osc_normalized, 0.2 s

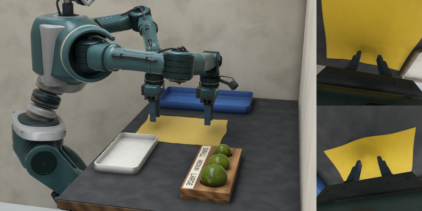R 452 -257 45, 0 1 -100, -56 -83 -1, 46. L 293 -151 43, 1 0 -100, -57 -82 -1, 46. Base. Camera -334 -1822 606, 34 90 -28, 93 -36 0

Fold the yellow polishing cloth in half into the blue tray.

[0.007, 0.003, -0.140, 0.000, 0.000, 0.000, 0.16, 0.005, 0.000, -0.142, 0.000, 0.000, 0.000, 0.16, 0.000, 0.000, 0.000]
